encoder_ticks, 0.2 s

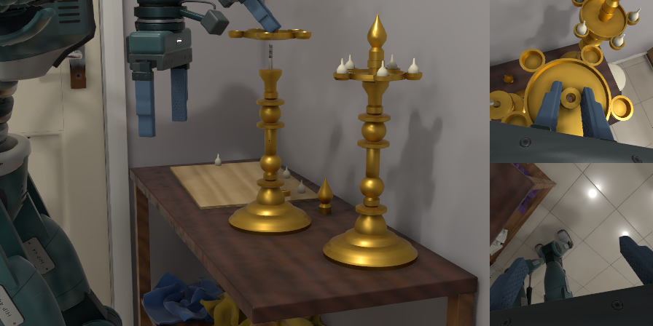R joints 95 95 -89 129 -86 95 -127, 301 -389 1020, 1 0 -100, -33 -94 -1, 110. L joints 104 23 -88 112 66 -80 76, 484 -7 1126, 61 -18 -77, -28 -96 1, 24. Torso joints 424. Base. Camera 341 -1462 1199, 6 97 -22, 100 -7 0
3129,3134,1041,3517,1067,3128,605,110,3232,2308,1044,3322,2802,1132,2916,24,424,0,0,2048

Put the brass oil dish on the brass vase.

3129,3134,1041,3518,1067,3128,605,110,3249,2392,1033,3366,2809,1108,2946,0,424,0,0,2048
